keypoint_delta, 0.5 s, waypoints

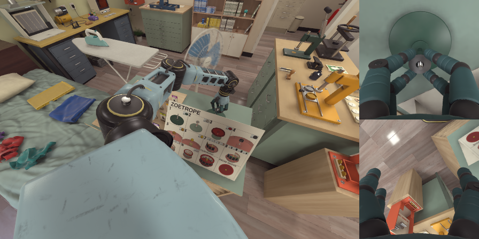R 423 267 -68, 0 100 0, -52 0 85, 112, tips 19 -66 131, 19 66 131, -19 66 131, -19 -66 131. L 240 580 499, 0 100 0, 49 0 -87, 10, tips 19 14 130, 19 -12 131, -19 -11 131, -19 14 131. Base. Head 59 54. Camera 670, 0 81 59, 100 0 0

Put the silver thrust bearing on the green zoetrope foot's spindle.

R500500500 L500507500495500509505500491t500494498i501510496m501510496r501491497 B500500500 E499500
